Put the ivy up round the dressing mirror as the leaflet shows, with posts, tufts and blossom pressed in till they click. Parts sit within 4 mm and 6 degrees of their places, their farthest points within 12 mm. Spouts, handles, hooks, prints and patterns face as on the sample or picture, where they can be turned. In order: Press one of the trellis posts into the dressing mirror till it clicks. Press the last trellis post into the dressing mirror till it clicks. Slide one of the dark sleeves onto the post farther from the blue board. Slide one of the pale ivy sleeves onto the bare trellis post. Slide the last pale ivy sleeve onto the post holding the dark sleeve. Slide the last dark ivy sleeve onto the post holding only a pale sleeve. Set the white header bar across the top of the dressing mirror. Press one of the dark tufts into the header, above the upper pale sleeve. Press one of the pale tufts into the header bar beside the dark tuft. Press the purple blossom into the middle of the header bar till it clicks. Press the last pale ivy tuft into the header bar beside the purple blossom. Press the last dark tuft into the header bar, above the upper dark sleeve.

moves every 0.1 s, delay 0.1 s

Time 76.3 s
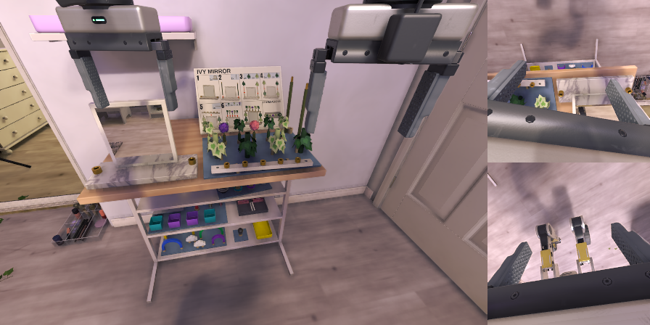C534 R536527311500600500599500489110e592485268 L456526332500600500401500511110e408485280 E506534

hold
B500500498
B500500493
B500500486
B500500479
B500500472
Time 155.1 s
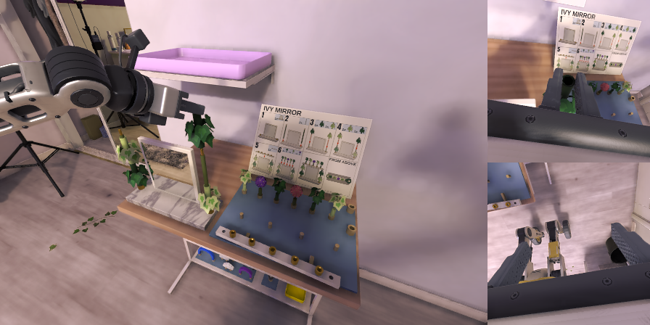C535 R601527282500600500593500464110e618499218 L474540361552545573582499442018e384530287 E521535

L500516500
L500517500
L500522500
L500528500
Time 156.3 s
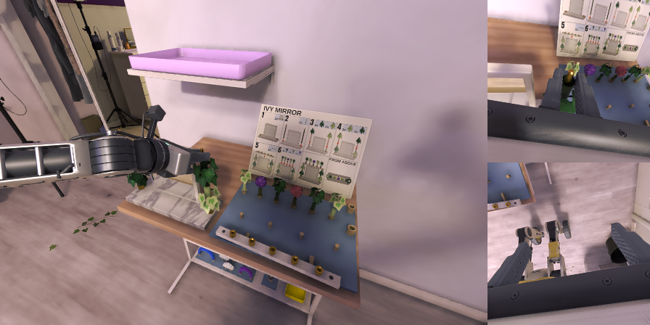C535 R601527282500600500593500464110e618499218 L474571361552545573582499442018e383534286 E521535

hold
L499500500500500500518
hold
hold
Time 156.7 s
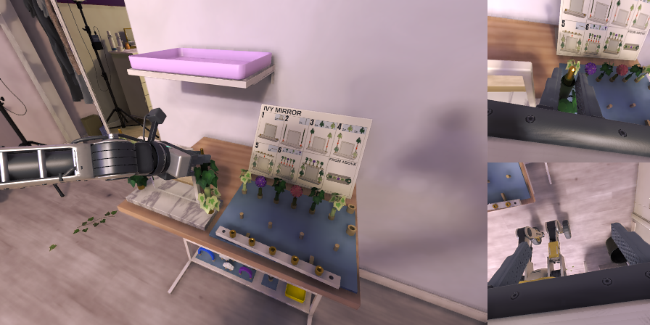C535 R601527282500600500593500464110e618499218 L474571361552545573582499442035e383534286 E521535

hold
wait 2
L496492494500500500511
L492484488499499500500
L491478485496495499500
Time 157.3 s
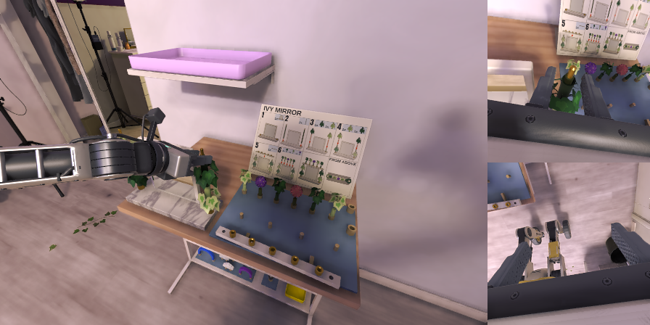C535 R601527282500600500593500464110e618499218 L473570360552545573582499442038e382534285 E521535

L495477486492491498500
L503478487490488498500
L511480487489486497500
Re500500500 L517483485488485497500e519489533
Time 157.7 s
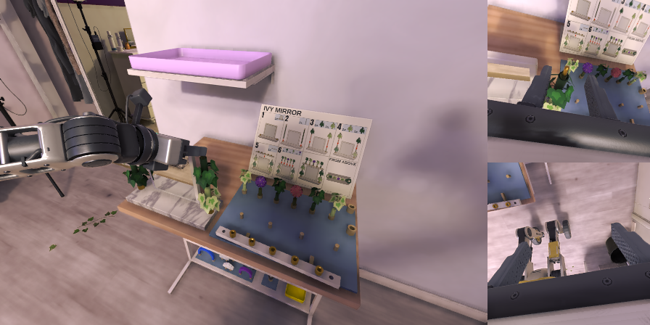C535 R601527282500600500593500464110e618499218 L471561354544551574588492453047e382533283 E521535

L520486484488485497500
L522490483489485498500
L524496483488485498500
L525503485488484497500
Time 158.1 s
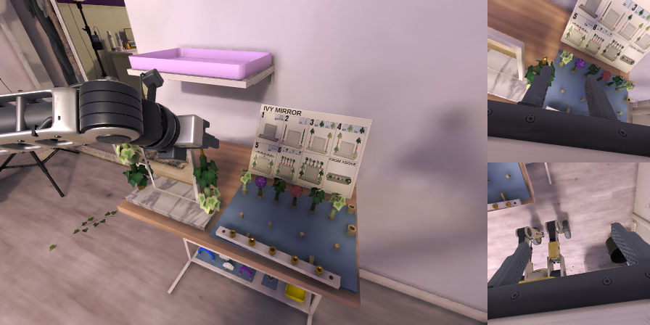C535 R601527282500600500593500464110e618499218 L479554347530562572595481476047e392527298 E521535

L525511486488484497500
L524518488488485497500
L523522490488485497500
L520524491488485497500e536498518
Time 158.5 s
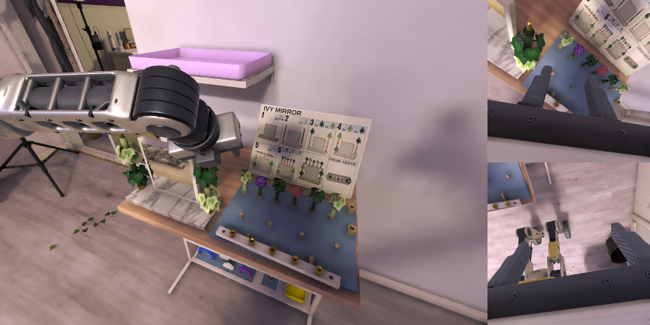C535 R601527282500600500593500464110e618499218 L490558341517574565597475502047e409523313 E521535

L519526491488485497500e532502515
L517527491489485497500
L516528491488486497500
L515529490488486497500
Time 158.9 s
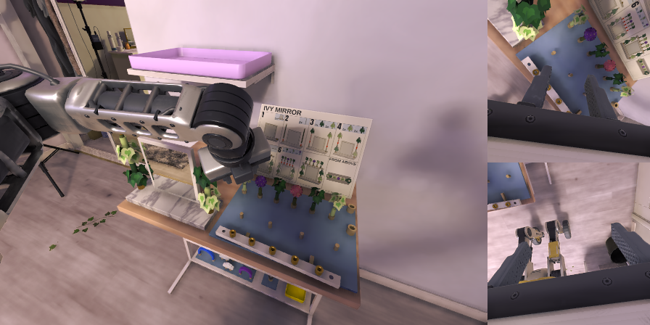C535 R601527282500600500593500464110e618499218 L499569337507584554592474529047e424524320 E521535

L514529490488485497500
L514529490489485497500
L514529490489485497500
L513529490488485497500
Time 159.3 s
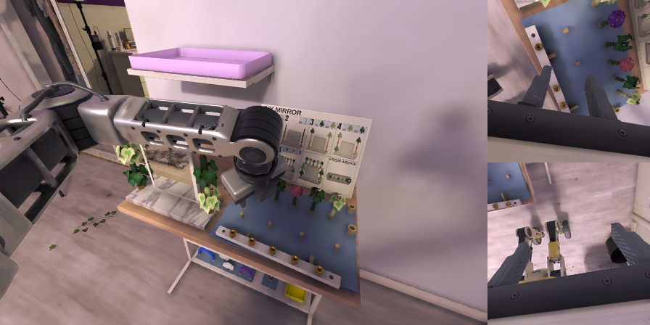C535 R601527282500600500593500464110e618499218 L505582332500592539582478553047e434530323 E521535

L513530491488485497500
L513530491489485496500
L513530490489486496500
L513529490488486497500
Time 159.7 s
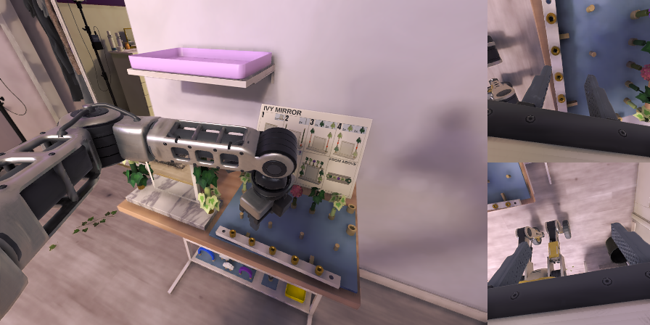C535 R601527282500600500593500464110e618499218 L511595328497598522566485573047e441539324 E521535

L512529491488486497500e510517498
L510528492490487497500e507517497
L508526493492489498500e505516497
L505516496495494499500e503510498
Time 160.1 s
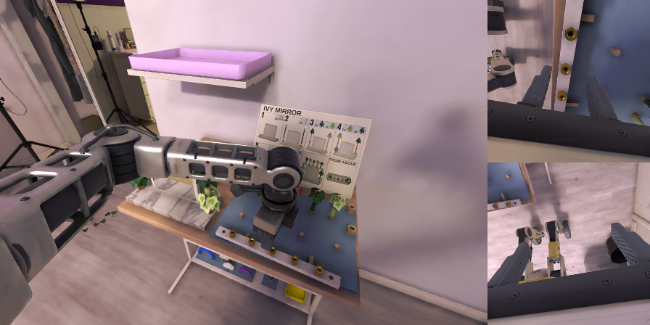C535 R601527282500600500593500464110e618500218 L516610324499600503547498588047e445549323 E521535

L502505499498498499500e500501500
Le499500500
hold
hold
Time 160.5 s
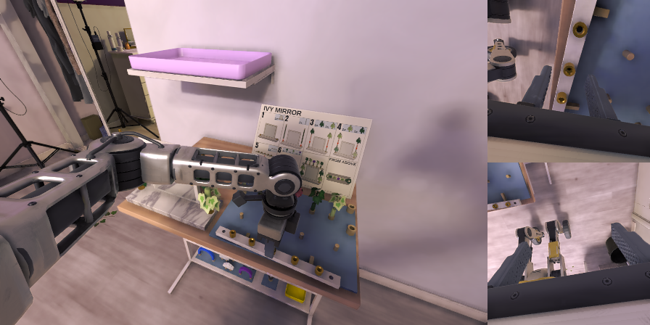C535 R601527282500600500593500464110e618499218 L517612323500600500544500590047e446550323 E521535

L500508500
L500517500
L500520500
L500518500
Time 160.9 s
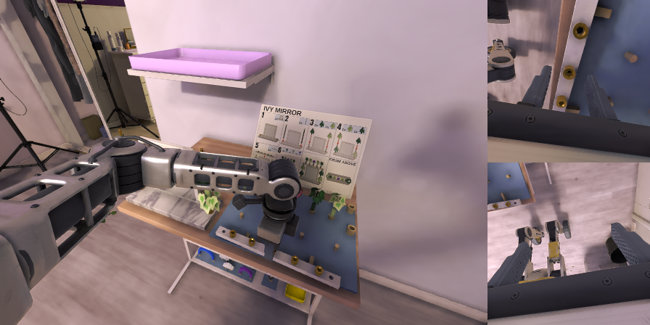C535 R601527282500600500593500464110e618499218 L517616323500600500544500590047e446552322 E521535

L500516500501500500500
L500513500
L500507500
hold
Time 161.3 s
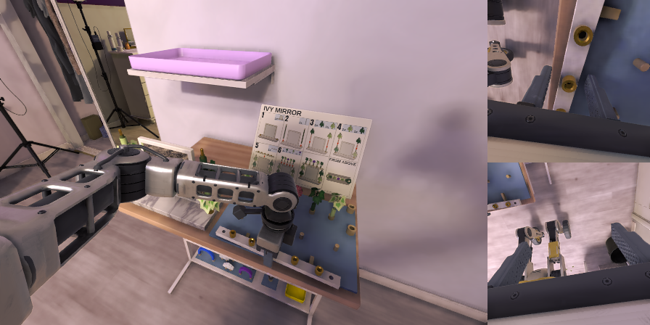C535 R601527282500600500593500464110e618499218 L517623323500600501544500590047e446555321 E521535

hold
L500500500500500500472
hold
hold
